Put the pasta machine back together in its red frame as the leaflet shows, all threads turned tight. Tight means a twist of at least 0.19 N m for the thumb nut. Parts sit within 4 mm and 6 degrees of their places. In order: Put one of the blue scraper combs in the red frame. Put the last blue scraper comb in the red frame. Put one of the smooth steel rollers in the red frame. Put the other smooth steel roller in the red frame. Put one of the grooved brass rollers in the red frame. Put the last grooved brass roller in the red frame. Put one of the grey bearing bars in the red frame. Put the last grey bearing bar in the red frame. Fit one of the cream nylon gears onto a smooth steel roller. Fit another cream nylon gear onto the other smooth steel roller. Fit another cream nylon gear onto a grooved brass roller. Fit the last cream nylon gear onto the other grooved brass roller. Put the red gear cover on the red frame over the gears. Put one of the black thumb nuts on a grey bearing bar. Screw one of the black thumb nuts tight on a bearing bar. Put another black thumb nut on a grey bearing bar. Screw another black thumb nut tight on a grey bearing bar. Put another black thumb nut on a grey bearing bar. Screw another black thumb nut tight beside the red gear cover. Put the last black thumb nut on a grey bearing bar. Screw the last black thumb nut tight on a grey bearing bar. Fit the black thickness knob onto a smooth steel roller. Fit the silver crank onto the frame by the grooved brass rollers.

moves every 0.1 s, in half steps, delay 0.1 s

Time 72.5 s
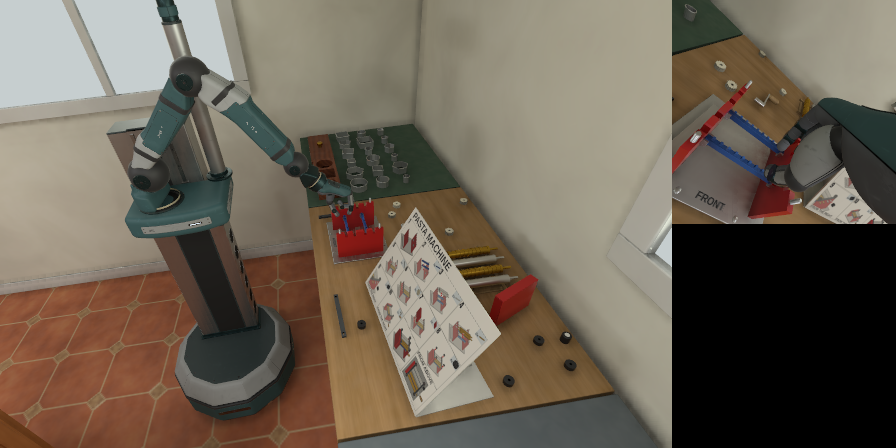C539 R491680490508600498600492501012t515527624i515566625m507543572e401563488

R439476417514536503500m500501502
R434486419514536502500
R432492422514536502500
R432496424514536502500
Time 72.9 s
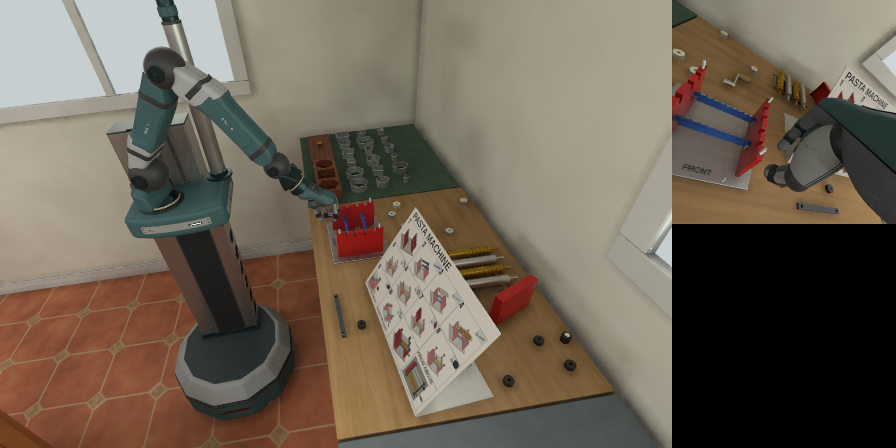C539 R479674474507600507597495475012t515527624i515566625m506543574e390556483

R431498426513536501500
R431498426513536501500
R429496430513536501500
R430498434513536499500
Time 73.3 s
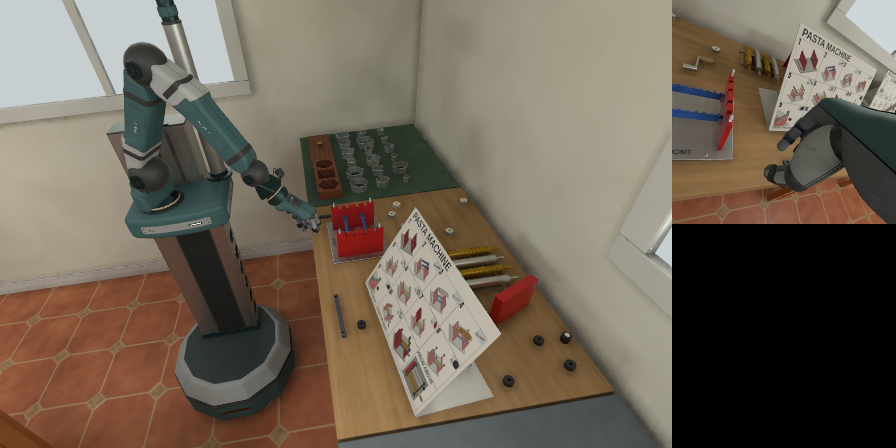C539 R465673460510598515587499451013t515527624i515566625m506544574e382552479

R427500440512536498500
R425500445512536498500
R433500453512532498500
R444502462509528499500
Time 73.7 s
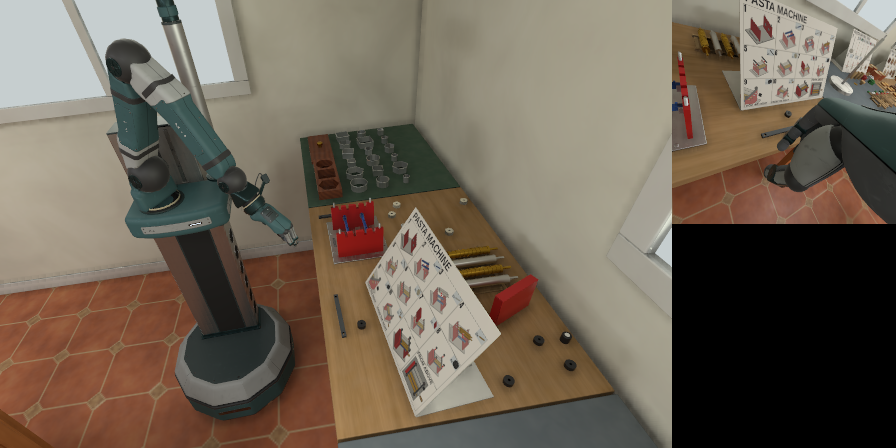C539 R451672449516597520571503430013t515527624i515566625m506544574e373550477

R467502476504516500500
hold
hold
hold
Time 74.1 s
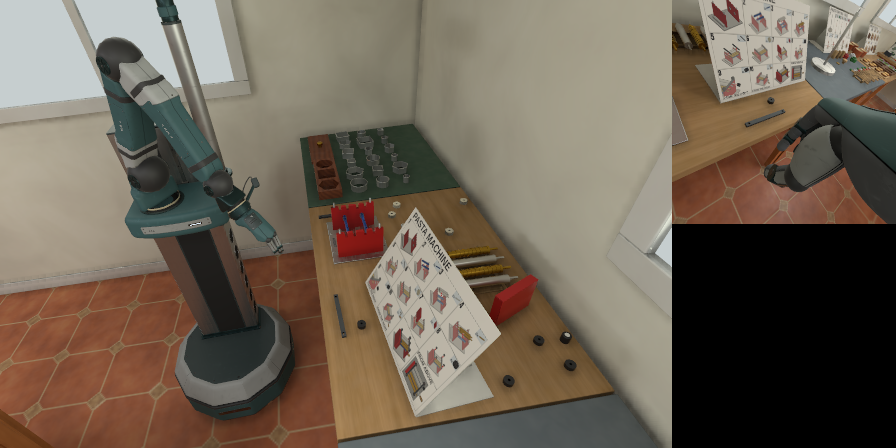C539 R444672444519596522562506421013t515527624i515566625m506544574e370549477

hold
R498500499
B500500503
B500500513
B500500528
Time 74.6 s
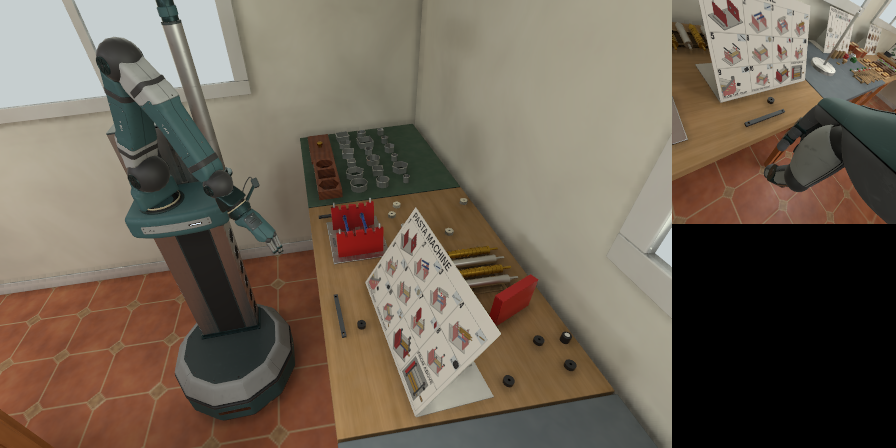C539 R444672444519596522562506422013t515527624i515566625m506544574e370549477

B500500543
R501500503 B500500555
B500500565
B500500571
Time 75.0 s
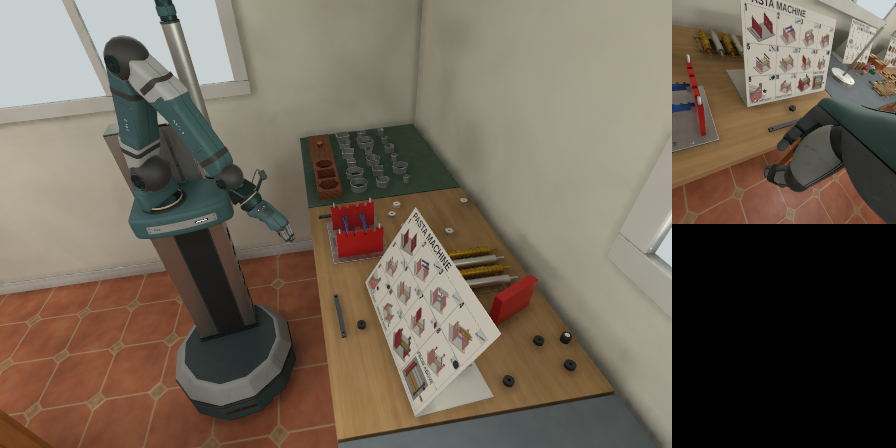C539 R451672458516596525572506431013t515527624i515566625m506544574e373549480

B500500576
B500500575
B500500573
B500500567
